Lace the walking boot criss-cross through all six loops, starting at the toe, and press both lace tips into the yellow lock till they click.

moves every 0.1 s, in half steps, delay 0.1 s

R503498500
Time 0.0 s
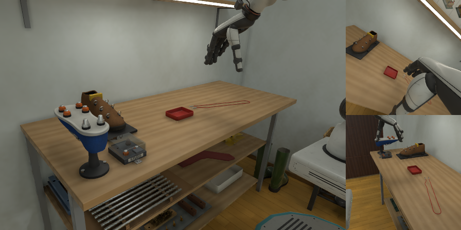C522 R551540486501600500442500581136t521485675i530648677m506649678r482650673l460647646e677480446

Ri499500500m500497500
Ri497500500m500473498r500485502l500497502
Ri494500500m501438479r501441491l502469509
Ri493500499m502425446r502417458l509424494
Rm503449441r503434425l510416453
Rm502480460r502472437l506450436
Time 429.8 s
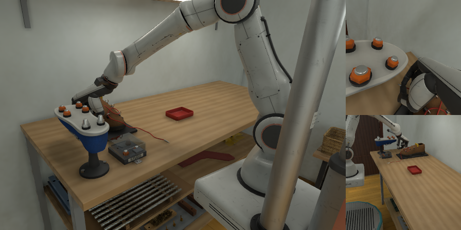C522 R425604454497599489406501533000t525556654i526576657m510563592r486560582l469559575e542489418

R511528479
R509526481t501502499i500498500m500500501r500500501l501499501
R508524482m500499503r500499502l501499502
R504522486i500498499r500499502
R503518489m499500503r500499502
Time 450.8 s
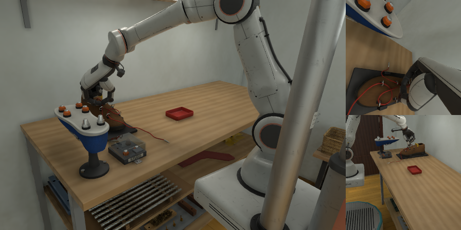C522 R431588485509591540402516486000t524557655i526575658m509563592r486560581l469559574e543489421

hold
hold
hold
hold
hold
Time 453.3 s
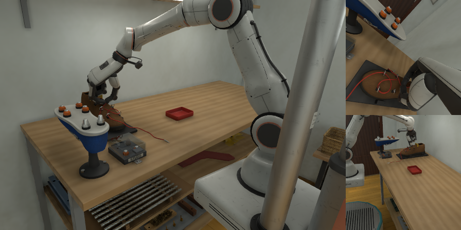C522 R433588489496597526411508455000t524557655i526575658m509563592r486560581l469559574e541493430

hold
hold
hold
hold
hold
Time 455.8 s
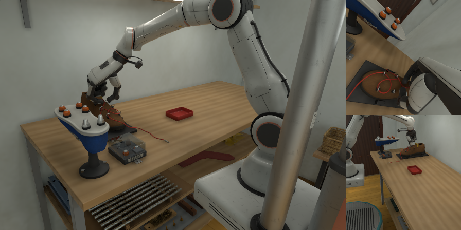C522 R433587489496597526411508456002t524549654i525584657m509562605r486557593l470556584e541493430

R502474490499504499500
R495470486496510498500
R488474481492516497500
R483478475487524498500
R479482471485528498500
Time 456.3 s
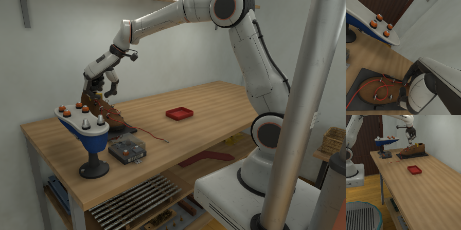C522 R430581484501598520406508467002t524549654i525584657m509562605r486557593l470556584e541492428

R479490468483530496500
R478500466485530498500
R478504466486528499500
R482506468487524498500
R487504477490516498500
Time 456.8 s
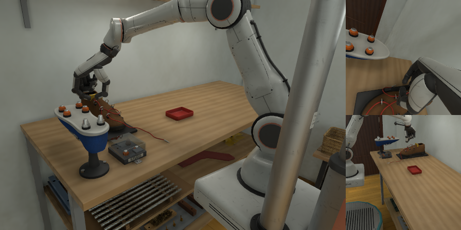C522 R424581475507600504401508492002t524549654i525584657m509562605r486557593l470556584e538493426

R492502485494510500500
hold
R503498497499502501500
hold
hold
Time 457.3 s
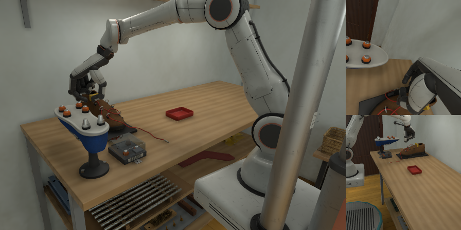C522 R423582473508600501400508497002t524549654i525584657m509562605r486557593l470556584e538493426

hold
hold
hold
hold
hold
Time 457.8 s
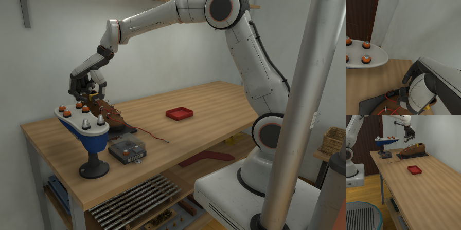C522 R423582473508600501400508497002t524549654i525584657m509562605r486557593l470556584e538493426

hold
hold
hold
hold
hold
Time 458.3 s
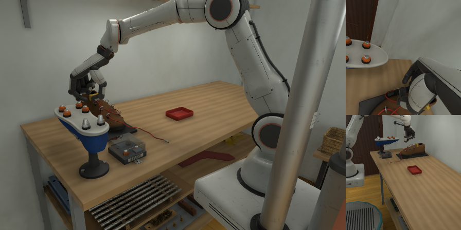C522 R423581473508600501400508497002t524549654i525584657m509562605r486557593l470556584e538493426

hold
hold
hold
hold
R504498499506496500500
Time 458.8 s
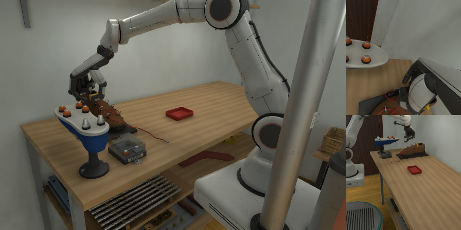C522 R423582473508600501400508497002t524549654i525584657m509562605r486557593l470556584e538493426

R507500496513494499500
R512500492520490498500
R517502490526486496500
R519506488530482494500
R520508490533482495500
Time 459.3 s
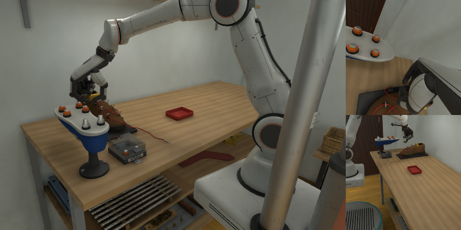C522 R426583472509597521402512487002t524549654i525584657m509562605r486557593l470556584e541490420

R523512490534484496500
R524516491536484497500
R523518493534484499500
R520518492530486500500
R517514495523488501500
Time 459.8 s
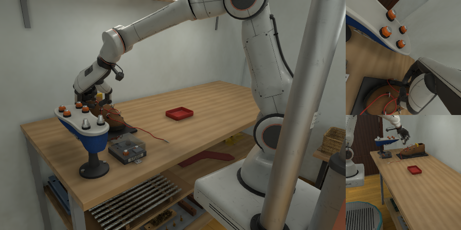C522 R431587471505586551404519478002t524549654i525584657m509562605r486557593l470556584e548486414

R511508498516492499500
R507502499
R504500499503500500500
hold
hold
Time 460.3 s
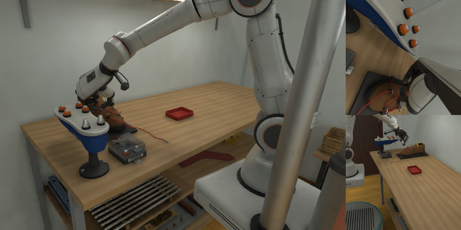C522 R432588471503582558405521476002t524549654i525584657m509562605r486557593l470556584e550485412

R501498499
hold
hold
R500502503503502497500
R498508507507506496500
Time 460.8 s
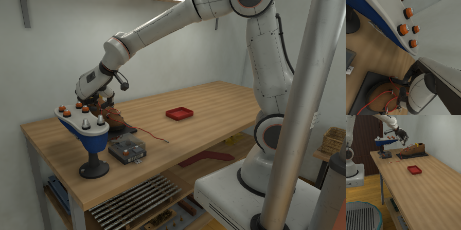C522 R432588472504581558405522477002t524549654i525584657m509562605r486557593l470556584e549485412

R495514510514510495500
R494518514519512494500
R495518515516510494500
R498514515513506496500
R501508513
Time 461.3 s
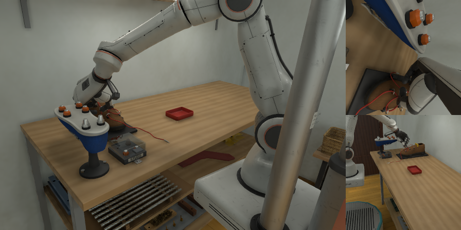C522 R431593476514573567405529488002t524549654i525584657m509562605r486557593l470556584e542488413

R502508509503500500500
R504506507
R503502506
R503498503
hold
